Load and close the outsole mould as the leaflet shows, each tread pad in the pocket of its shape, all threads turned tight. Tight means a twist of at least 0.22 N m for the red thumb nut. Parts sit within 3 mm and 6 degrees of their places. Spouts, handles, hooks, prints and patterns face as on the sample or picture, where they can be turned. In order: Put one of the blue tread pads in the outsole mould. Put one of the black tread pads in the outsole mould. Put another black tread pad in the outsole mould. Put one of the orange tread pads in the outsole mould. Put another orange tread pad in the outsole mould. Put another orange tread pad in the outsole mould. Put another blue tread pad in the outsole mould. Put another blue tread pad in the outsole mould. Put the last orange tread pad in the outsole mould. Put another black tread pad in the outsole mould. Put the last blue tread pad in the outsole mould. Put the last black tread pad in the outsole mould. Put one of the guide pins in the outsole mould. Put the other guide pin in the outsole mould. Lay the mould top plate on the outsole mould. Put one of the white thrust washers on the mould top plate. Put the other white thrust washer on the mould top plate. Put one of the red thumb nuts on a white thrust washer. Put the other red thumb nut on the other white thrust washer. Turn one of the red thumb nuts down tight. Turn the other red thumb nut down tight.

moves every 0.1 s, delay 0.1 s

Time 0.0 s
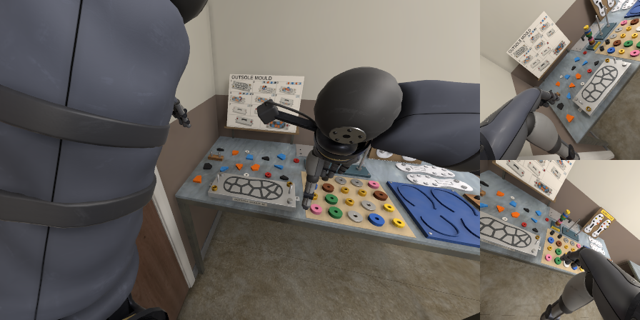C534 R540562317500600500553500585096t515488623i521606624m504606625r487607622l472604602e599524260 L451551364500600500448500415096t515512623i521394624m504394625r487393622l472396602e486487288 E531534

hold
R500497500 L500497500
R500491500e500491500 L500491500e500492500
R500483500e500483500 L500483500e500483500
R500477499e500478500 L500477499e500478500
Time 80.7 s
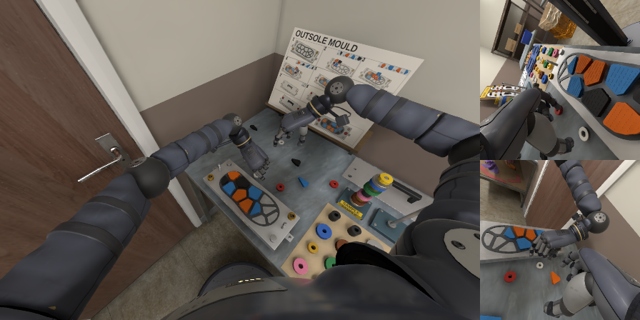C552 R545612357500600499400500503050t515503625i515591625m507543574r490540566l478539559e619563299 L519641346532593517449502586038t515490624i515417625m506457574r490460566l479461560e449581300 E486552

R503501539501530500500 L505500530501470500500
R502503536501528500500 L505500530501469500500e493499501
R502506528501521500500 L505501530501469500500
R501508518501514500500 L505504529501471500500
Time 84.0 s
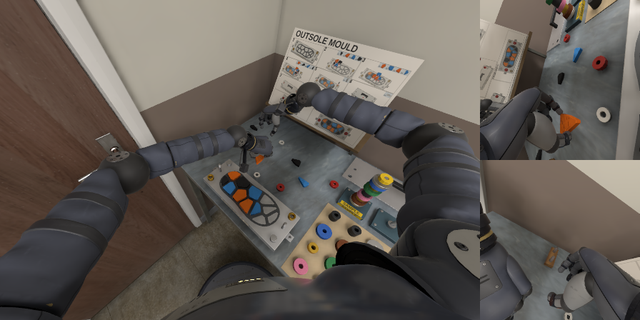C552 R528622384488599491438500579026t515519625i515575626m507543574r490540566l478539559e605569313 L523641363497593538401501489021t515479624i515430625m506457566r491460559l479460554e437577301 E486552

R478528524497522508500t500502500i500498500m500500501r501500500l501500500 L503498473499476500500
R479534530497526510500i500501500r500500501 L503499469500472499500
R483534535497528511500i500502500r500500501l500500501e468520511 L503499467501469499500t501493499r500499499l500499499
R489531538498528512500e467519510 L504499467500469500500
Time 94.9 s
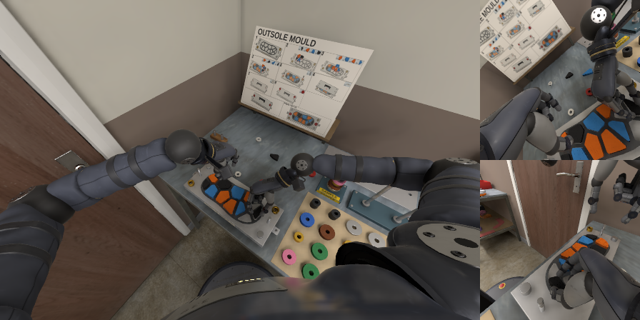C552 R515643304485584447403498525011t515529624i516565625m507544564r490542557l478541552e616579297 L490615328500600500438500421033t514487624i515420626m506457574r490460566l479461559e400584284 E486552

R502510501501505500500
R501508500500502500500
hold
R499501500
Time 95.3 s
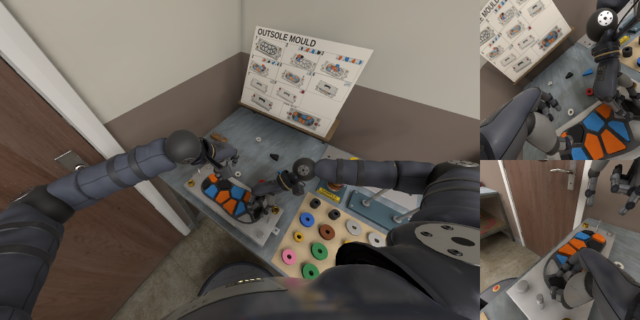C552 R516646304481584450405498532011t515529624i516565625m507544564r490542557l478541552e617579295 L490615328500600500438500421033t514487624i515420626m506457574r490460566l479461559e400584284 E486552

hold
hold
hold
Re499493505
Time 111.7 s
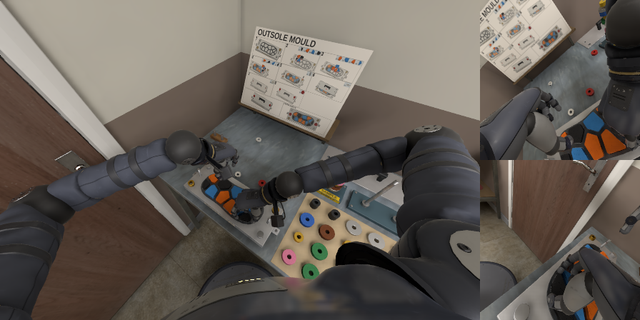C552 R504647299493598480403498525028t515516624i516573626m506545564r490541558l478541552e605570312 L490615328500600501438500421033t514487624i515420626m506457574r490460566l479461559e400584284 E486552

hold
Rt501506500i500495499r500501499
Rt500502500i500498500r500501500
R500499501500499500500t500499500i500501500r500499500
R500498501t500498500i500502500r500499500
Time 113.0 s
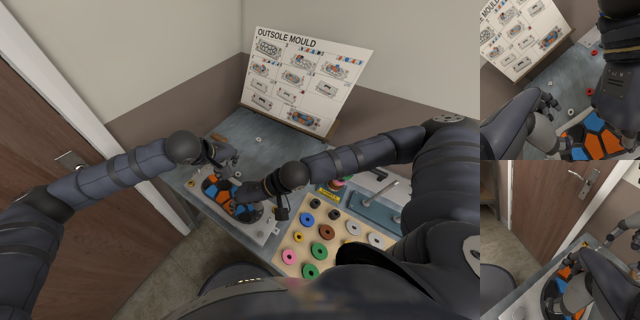C552 R504634299493598481403498525040t515509624i516583626m506543572r490540563l479539556e607562312 L490615328500600500438500421033t514487624i515420626m506457574r490460566l479461559e400584284 E486552

Rr500500502
Rm500500501l500500501
Ri499501500
Rt500498500i500504500m500500504
Rt500492501i503511501m499505523
Rt500484500i506517500m499528544
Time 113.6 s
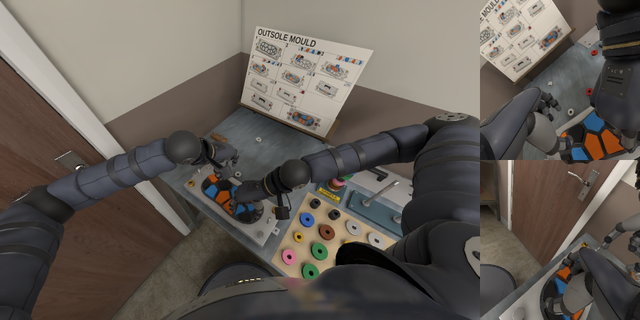C552 R504633300493598481403498525040t515509624i515585626m506543575r490540566l479539560e607562312 L490615328500600500438500421033t514487624i515420626m506457574r490460566l479461559e400584284 E486552

Rt500482499i506517499m500552545
Rt500486498i506511498m501553528
Rm502539508
Rm501519500
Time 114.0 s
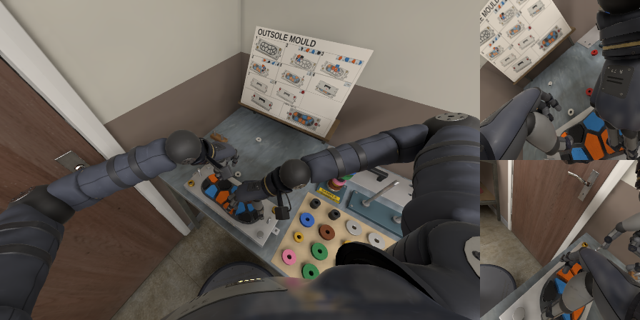C552 R504633299493598481403498525091t515490624i522604625m506588625r490540566l479539560e607562312 L490615328500600500438500421033t514487624i515420626m506457574r490460566l479461559e400584284 E486552

hold
R499499502500501500500t500504501i500494501m500495500 L499499500
R496499513499505501500t500512501i500486501m500488500e496496503 L491495503
R491500527498510501500t500516501i500486501m500488500e494499505 L481491507
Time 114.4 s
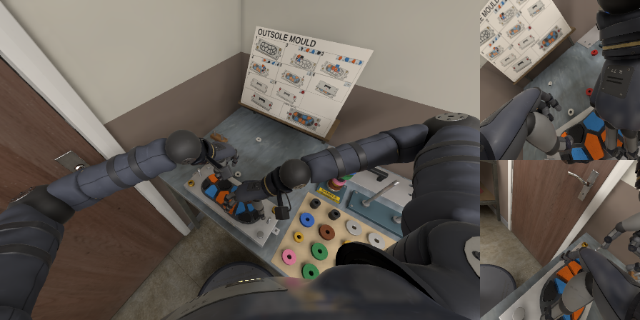C552 R504633300493598481403498526096t515488623i524604625m506605625r490540566l479539560e607562312 L490615328500600500438500421033t514487624i515420626m506457574r490460566l479461559e400584284 E486552

R487501542498515500500t500513500i500489500m500488500e491503507 L468493512
R483502552497519501500t500512500i500489500m500488500e487503510 L458496516
R482502557497521501500t500514500i500489500m500488500 L452499518
R482502559498522501500t500514500i500489500m500488500 L451500518
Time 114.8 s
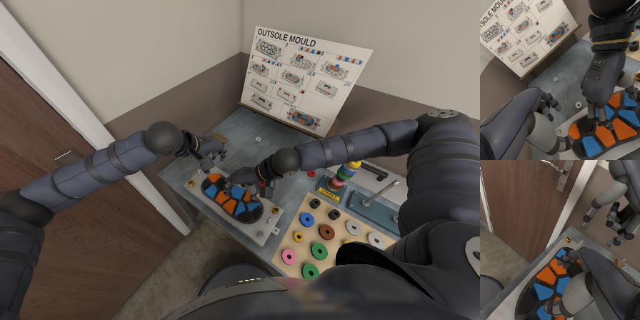C552 R499633316488597480411498545068t515505624i524588626m506589625r490540566l479539560e603562315 L478612333500600501438500421033t514487624i515420626m506457574r490460566l479461559e392581279 E486552

R482503559498523502500t500512500i500488500m500488500 L454501517
R482503559498523503500t500505500i500493500m500492500 L459502515
R482503560498522502500t500503500i500498500m500498500r500500499l500500499e476509512 L470506511
R482504560498522502500t499500500i500497500m500497500r499500500l501500500e472507513 L480509508
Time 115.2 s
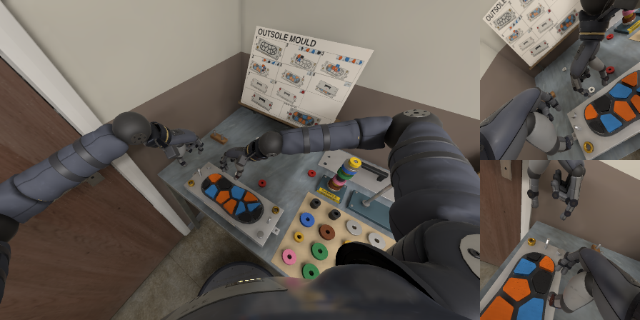C552 R491634342479596481430499572040t515520624i524573626m506574625r490540566l479539560e595566320 L458613340500600500438501421033t514487624i515420626m506457574r490460566l479461559e383578270 E486552

R481504559499522503500t500503500m500497500e469510512 L490507504
R482504558499523503500t500501500m500498500e467511511
R482503559499523503500t501507499i500496499m500497499r500500498l500500498
R482502559500523503500t500501500i500499500m500499500r501500500l500500501
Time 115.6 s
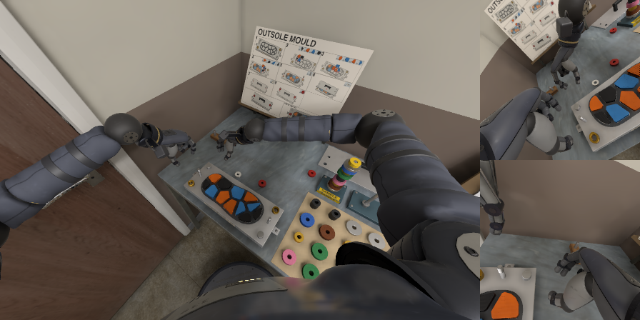C552 R483636367470594486457500590035t515521624i524571626m506572625r490540566l479539559e582569325 L453615342500600500438500421033t514487624i515420626m506457574r490460566l479461559e381579268 E486552

R482503559500522503500t500505499i500497499m500497499r500500499l500500499
R481502558500522503500t499499500i500501500m500500501r500500501l500500501e450508506
R482503555500522503500e445505504
R483503551501520502500
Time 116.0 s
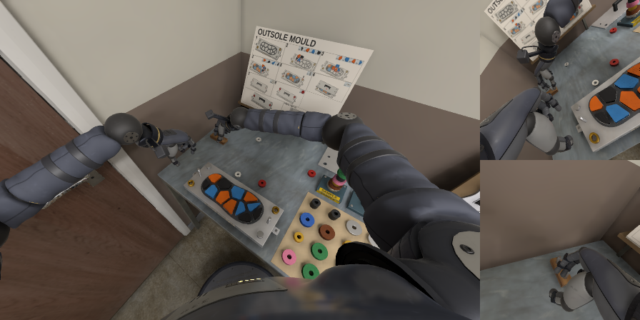C552 R475637393462593495488500599029t515525624i524568625m506569625r490540565l479539559e563574329 L453615342500600500438500421033t514487624i515420626m506457574r490460566l479461559e381579268 E486552

R488508537501515501500
R493512522501509501500
R497509510
hold
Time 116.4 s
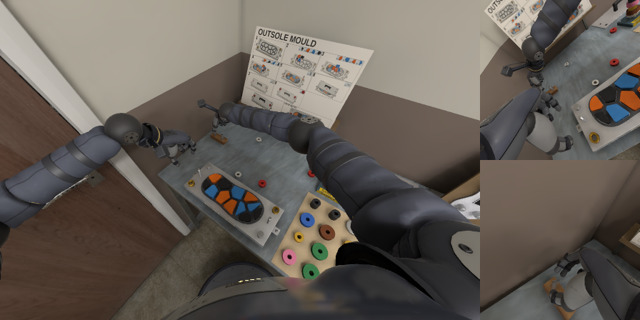C552 R470640410460591504510500599032t515524624i524570625m506570626r490540566l478539559e542577328 L453615342500600500438500421033t514487624i515420626m506457574r490460566l479461559e381579268 E486552

hold
hold
R501512500t500503500i500497500m500495499
R501521500t500504500i500496500m500494499
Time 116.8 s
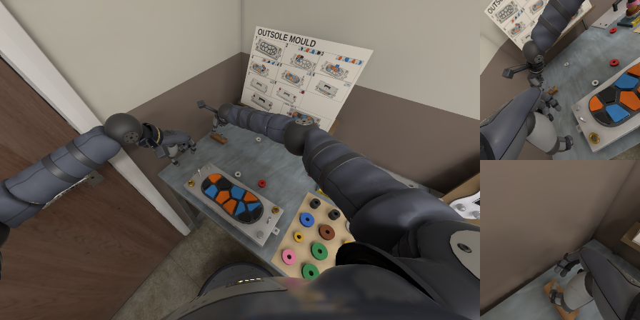C552 R469641410460591505511500599032t515524624i524570625m506570626r490540566l478539559e540577327 L453615342500600500438500421033t514487624i515420626m506457574r490460566l479461559e381579268 E486552

R500520499i500496500
R500511500t500503500i500496500m500495500
R500505500t500503500i500496500m500496500
Ri500496500m500496500
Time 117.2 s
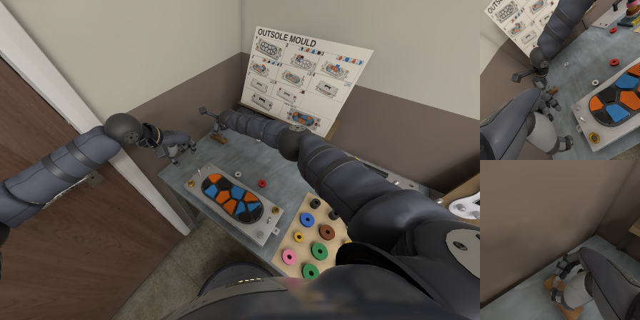C552 R469648410460591505511500599023t515528624i524565625m506564625r490540566l478539559e537581325 L453615342500600500438500421033t514487624i515420626m506457574r490460566l479461559e381579268 E486552

Rt500503500i500496500m500495500
R500500500500501500500t500503500i500496500
Rt500503500i500496500m500495500
Rt500503500i500495500m500495500
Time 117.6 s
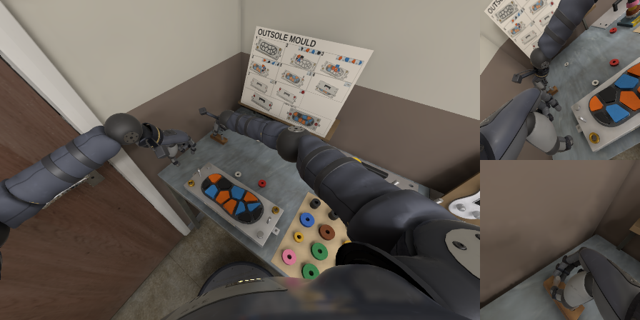C552 R469649410460591505512500599014t515531624i524560625m506559625r490540566l478539559e536581325 L453615342500600500438500421033t514487624i515420626m506457574r490460566l479461559e381579268 E486552

Rt500503500i500495500m500495500
Rt500504500i500495500m500501500
Rt500502499i499499499m500498499
Rt501507498i499497499m500496498r500501498l501500498 Lt500502500i501496500m500500504
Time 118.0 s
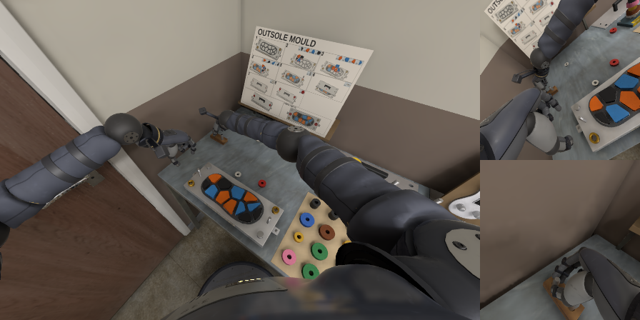C552 R469649411460591505512499599009t515532624i524556626m506556626r490540566l478539559e536581325 L453615342500600500438500421033t514487624i515420626m506457574r490460566l479461559e381579268 E486552

Rt501512496i498495497m499493497r500500497 Lt500510501i503487501m499495522
Rl501500497 Lt500519500i505479500m498471544
Rt501512497i499493498m499492497r500500497 Lt501522499i506479499m499446545
Rr500500497l501500497 Lt501516498i506487498m499447528
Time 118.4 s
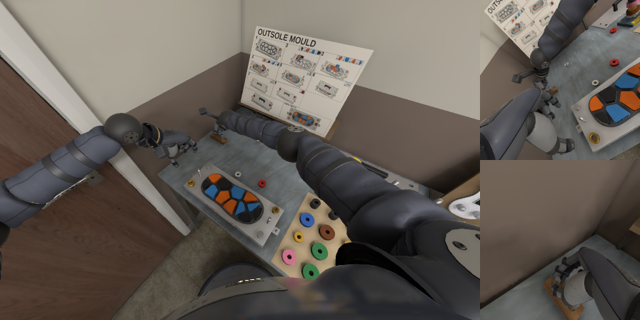C552 R469649410460591505512499599007t515534624i523556625m506556625r490540563l479539557e536581325 L453615342500600500438500421051t514496625i518407627m505452597r490460566l479461559e381579268 E486552

Lm502462508
Rr500500497l500500498 Lt500503499m502483500
Rl500500498
R500498499 Lt500497501i500507501m501505500
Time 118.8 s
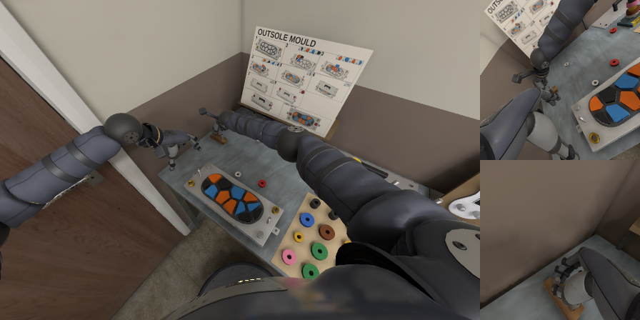C552 R469649411460591505512499599007t515534624i524556626m506555626r490540560l479539555e536581325 L453615342500600500438500421096t515512623i524395624m505396626r490460566l479461559e381579268 E486552

R500486499500499500500t501509497i498495498m500493497r500501498l500501498 Lt500488501i500515501m500512500
R502475496500497500500t501507498m500494497r500501498 L501500501499499500500t500484501i500514501
R510476483500490499500t502509497m500493496e543486511 L504500509498495498500i500511500m500511500
R521486469500482499500t502509497i499495498m500495497r500501499l500501499e561487508 L507502517497490496500t500490500i500511500m500512500
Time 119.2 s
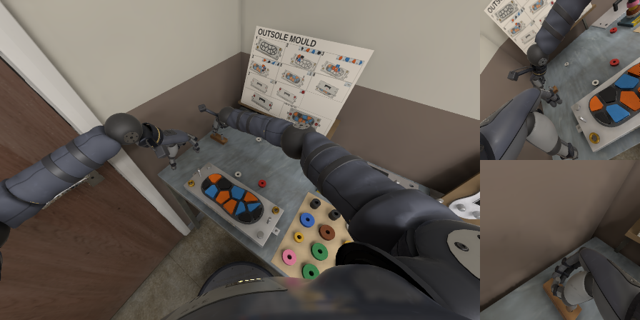C552 R469643410460591505510499599007t515534624i524556626m506555626r490541558l479540552e541579326 L453615342500600500439500421080t515501625i524408626m506405625r490460566l479461559e381579268 E486552

R529493459500475499500t501510497m500495497 L512507529496483494500t500486500i500511500m500512500
R532497453500471498500t501511496i499494497m500494497l500501499 L516514540496477491500t500486500i500511500m500512500
R533498450500469498500t501512496r499501499l500501499 L517522546496473488500t500489500i500512500m500512500
R532498449501469498500 L517527548496471487500t500491500i500505500m500511500
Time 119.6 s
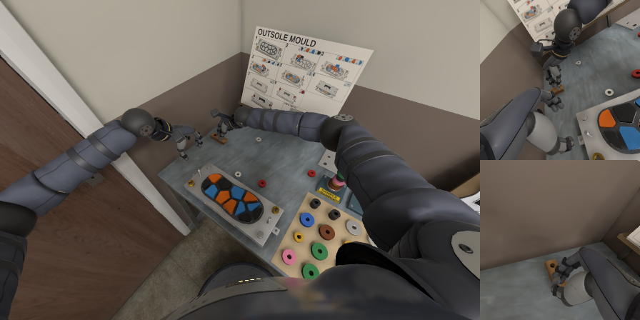C552 R478639396462592495483499598007t516534624i524556625m506554625r490541557l478541551e567574328 L457617352508600496454500411055t515489625i524419626m506417626r490460566l479461559e389582276 E486552

R532497448501469499500r499501499e548489487 L517530548498470487500t500498500i500506500m500505500e538518521
R532498448501468499500t500511497 L518531549500470487500t500498500m500504500e540518518
R533497449501468499500 L519528548501470487500i500502500e545518517
R532498448501468499500 L519523547503470487500t500494499i500503499m500504499r500500498l500500499e548515516
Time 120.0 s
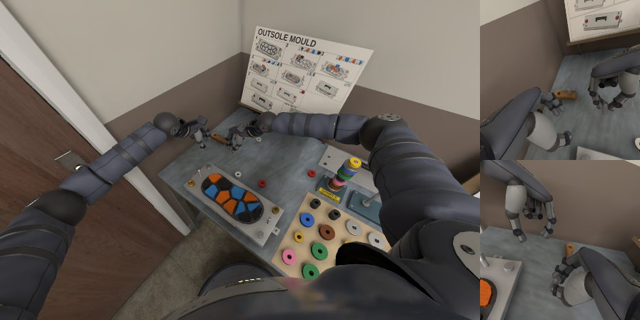C552 R494638371472594480437498578007t516534624i524556625m507555625r489542556l478542551e589570322 L466630375531595500500500400036t515480625i524429626m506428626r490460566l479461559e405590284 E486552

R532497448501468499500 L519517546504471487500t500497500i500501500m500501500r499500500l500500501e549509515
R531497447501469499500 L518511544505472488500r500500501
R531498447501469500500 L515509535505477491500i500499500m500499500r500500501l500500501
R532498448501468500500 L511512523505484494500m500499500
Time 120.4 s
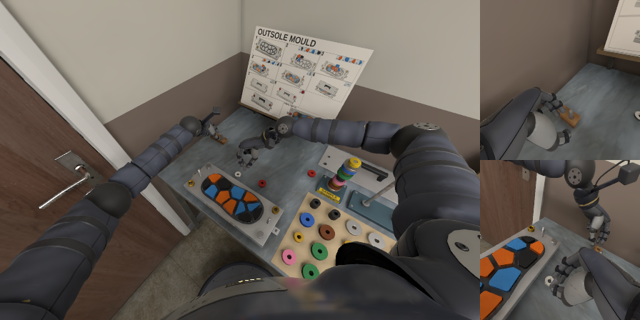C552 R508637348485595472409498542007t515534624i524556625m507555625r489542556l478542551e603570314 L475638396545587519541499409030t515476624i524430626m506431625r490460566l479461560e426593292 E486552

R532498448502468500500 L505511513503491497500e520496505
R531498447502469500500
R530499448501470500500e516494485
R529499451501471500500e514492487
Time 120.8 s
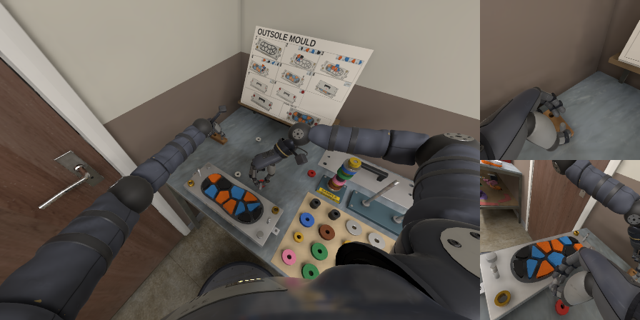C552 R522636326498596471400497497007t515534624i524556625m507555625r489542556l478542551e612570305 L478641403546584529555499416031t515477625i524430625m506430625r490460566l478461560e436592294 E486552

R524501461500476501500
R517503473500484501500
R509504485500491500500 L500500500500499500500
R503502494
